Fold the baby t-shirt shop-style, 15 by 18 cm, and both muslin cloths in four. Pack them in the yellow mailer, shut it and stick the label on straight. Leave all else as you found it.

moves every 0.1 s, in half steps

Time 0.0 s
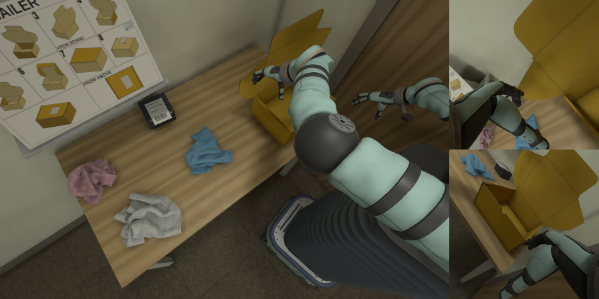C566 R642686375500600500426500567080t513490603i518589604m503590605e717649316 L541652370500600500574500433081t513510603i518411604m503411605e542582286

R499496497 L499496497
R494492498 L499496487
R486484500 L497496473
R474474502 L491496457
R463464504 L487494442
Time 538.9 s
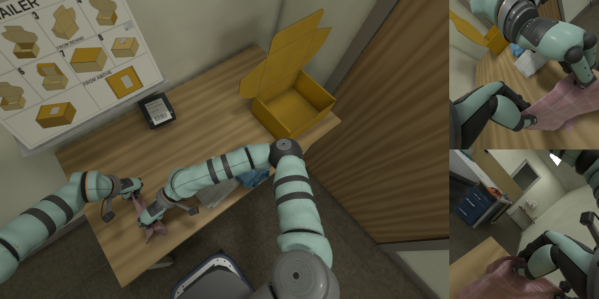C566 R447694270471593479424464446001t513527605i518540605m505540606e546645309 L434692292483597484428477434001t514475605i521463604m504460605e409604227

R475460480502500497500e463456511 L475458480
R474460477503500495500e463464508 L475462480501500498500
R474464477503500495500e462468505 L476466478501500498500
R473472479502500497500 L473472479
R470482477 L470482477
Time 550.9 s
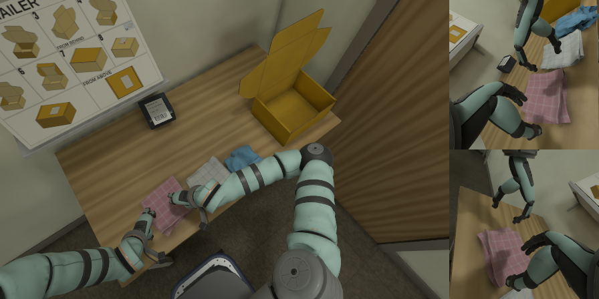C566 R473701288500600500404499527053t513507604i518572605m504572605e565645305 L449702270500600500508500400047t513490605i517430606m503431605e422592230

L522522489503474499500i500511500m500511500e500542517
L521528490503472499500t500496500i500505500m500505500e504548519
L517532493500470500500i500502500e502554518
R499496497 L513536495500472500500t500497499i500504499m500501500e499562516
L509538497501474498500t500499500i500503500e492564511
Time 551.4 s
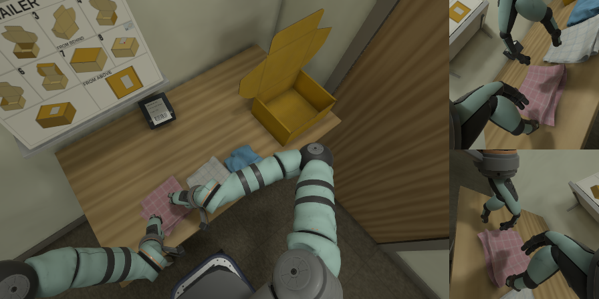C566 R473701288500600500404499527053t513507604i518572605m504572605e565645305 L454711269500600500532500405032t513483605i517438606m503439605e422606234

L507542497501476498500t500497500i500504500e492568509
L506544499500482500500t501493499i500506499m500503499e489572505
L503538499500488500500t500499500i501500500m500501500e480568498
L501528498500490500500t500501500i500498500e482558495
L499514497m500499501e486530495
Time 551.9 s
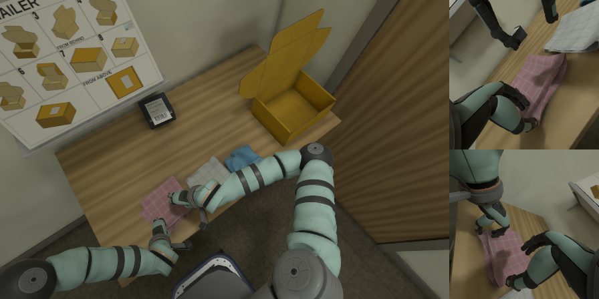C566 R473701288500600500404500527053t513507604i518572605m504572605e565645305 L455722269500600500547500412025t513479604i518442605m503441605e418623235

hold
hold
L499498497t500497500i500503500m500503500
L499500497503500499500t500495500i500505500m500506500e489514495
Lt500495500i500505500e486522493
Lt500495500i500506500m500506500e486518493
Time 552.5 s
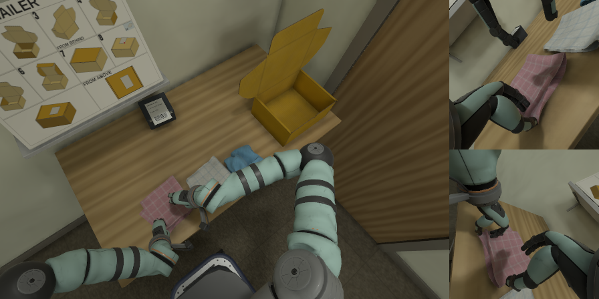C566 R474701288500600500404499527053t513507604i518572605m504572605e565645305 L455723269500600501548500412022t513478604i517443605m503444606e416627234

Lt500496500i500506500m500506500
Lt500496500i500506500m500506500
Lt500496500i500506500m500506500
Lt500496500i500506500m500506500
Lt500496500i500506500m500506500
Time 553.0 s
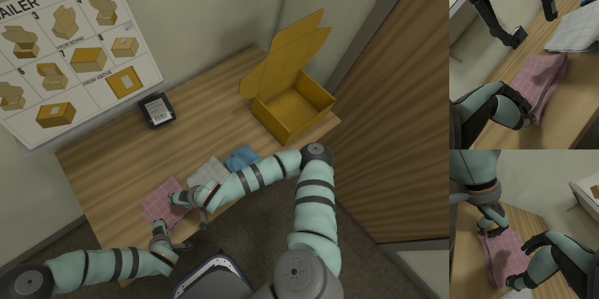C566 R473701288500600500404499527053t513507604i518572605m504572605e565645305 L455723269500600501548501412008t513472604i517452606m503452606e415628233

Lt500496500i500506499m500506499
Lt500496500i500507499m500506499
Lt500495500i500506498m500506499
Lt500494500m500504500
Lt500495500i500504499m500502500
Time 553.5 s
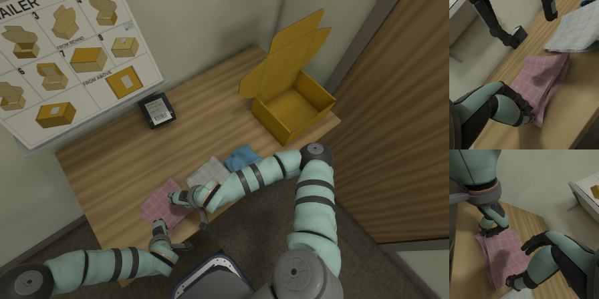C566 R473701288500600500404499527053t513507604i518572605m504572605e565645305 L455723269500600501548501412000t513470605i518457606m503460606e415628233

Lt500492497i499505498m501503498
Lt501487495i499508497m501505497
Lt501484494i499510496m501507497
Li499510496
hold
hold
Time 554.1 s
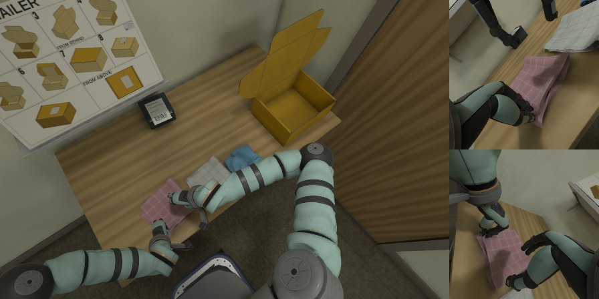C566 R473701288500600500404499527053t513507604i518572605m504572605e565645305 L455723269500600501548501412000t513469605i518458605m503461606e415628233

L499492497e497506498
L501486498502498501500e491508496
L501480498503496502500e489506495
L502478497505496503500e493506495
L503484495507496505500e497510498
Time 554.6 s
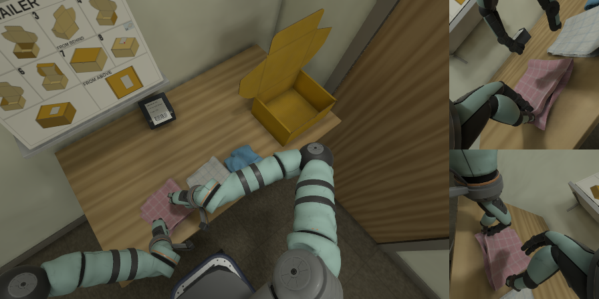C566 R473701288500600500404499527053t513507604i518572605m504572605e565645305 L456719269498600503550504413000t513469605i518458605m503461606e413629232

L505490493508494506500e503520499
L509494487508490506500e504526501
L513496482511490505500e509528501
L513498482511492505500e510532500
L510500482508492506500e508534496
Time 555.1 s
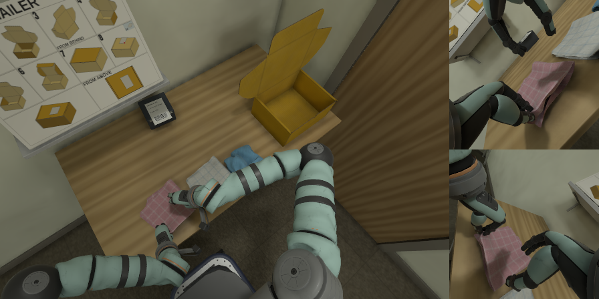C566 R473701288500600500404499527053t513507604i518572605m504572605e565645305 L458718266492599511556514419000t513469605i518458605m503461606e415635232

L509508484508494506500e501548491
L508514489508496506500e496558485
L503514492507498505500e495554482
L502510494505498503500e496538485
Le498522492
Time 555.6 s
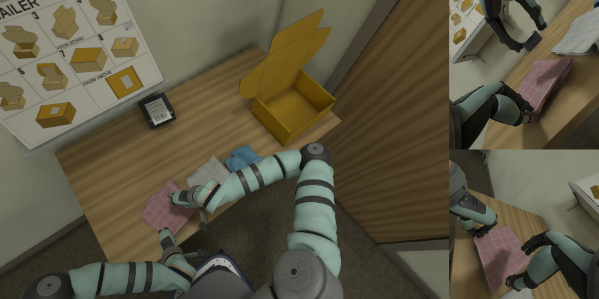C566 R473701288500600500404499527053t513507604i518572605m504572605e565645305 L459722265487598516558520421000t513469605i518458605m503461606e414648229

hold
L499498497
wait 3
L501496496t501487496i499506498m500502498
L502494494501500498500t500500499i500494501m500490500e492512490
L502494494t500515500i500481502m500478500e489520485
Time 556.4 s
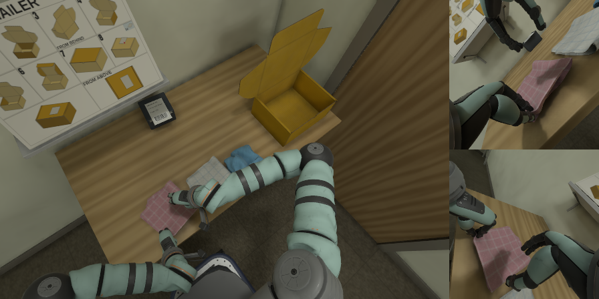C566 R473701288500600500404499527053t513507604i518572605m504572605e565645305 L460722264488598516558521421000t513469605i518457606m503459606e414650227

L502494494t500520499i500475500m500471501e491518489
L502494494t500520499i499477499m500480499e492518490
L501494496t500511499i499487497e492516490
L501496496
Lt500501500m500499500
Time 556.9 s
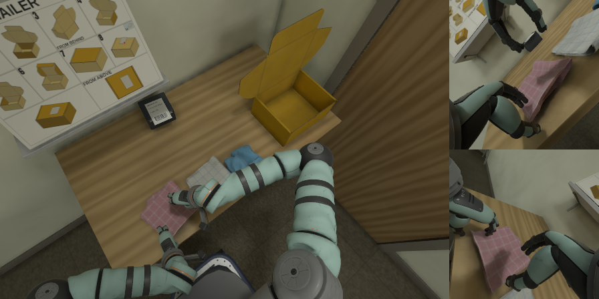C566 R473701288500600500404499527053t513507604i518572605m504572605e565645305 L460721263488598517558521421043t513489604i517433605m503433605e412654225

hold
hold
hold
R501506496t500504500i500498500m500497500 L498490499497504498500e491496496
R503518495500498500500t500503500i500499500m500499500 L499482502493508495500e481492492
R505530493500496500500t500508500i500496500m500498500 L499478502490512493500e475486490
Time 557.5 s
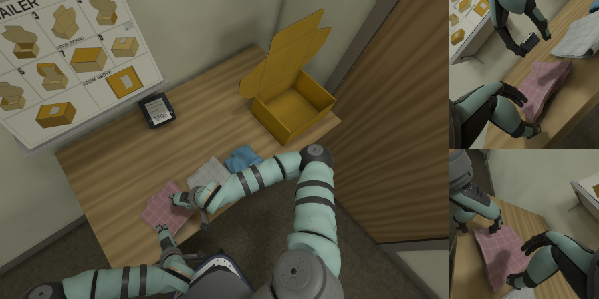C566 R474703288500600500404499526049t513509604i518571605m504571605e566646305 L460719264490598514556518419044t513489604i517433605m503433606e410654224

R507538490t500502500m500497500 L498476503489516492500e471474492
R508542491502496501500t500505500m500498500 L497480508486520493500
R508540491t500499500m500498500 L500486510486524493500
R507532493500498500500 L499492509489520495500
R503522495 L498494506493514495500
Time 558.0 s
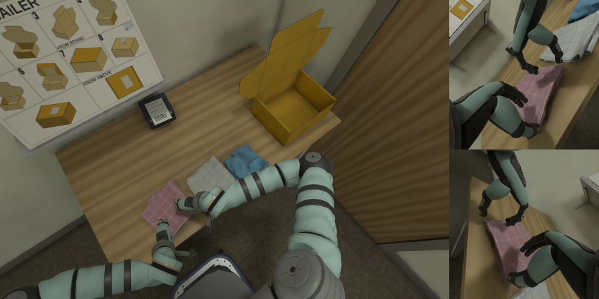C566 R476715286499600500403499523044t513512604i518568605m504568605e568652302 L460716266498600503540503408044t513489604i517433605m503433606e404646222

R501510496
R501500496 L498496499
L498498499500500500500
L499498497
R499498497t500497500i500502500m500502500 Lt500502500i500497500m500497500
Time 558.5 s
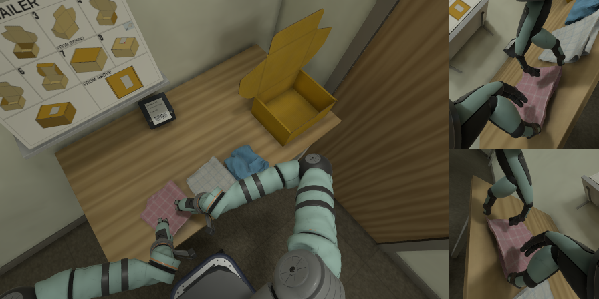C566 R476716286499600500403499523044t513511604i518568605m504568605e568653301 L460716266499600502538502408044t513489604i517433605m503433606e403645222

R499504497 L499504497t500503500
R499510497 L499510497
R499516497 L501516496
R499520497 L502522497499500502500
R498522496501498503500 L502526497
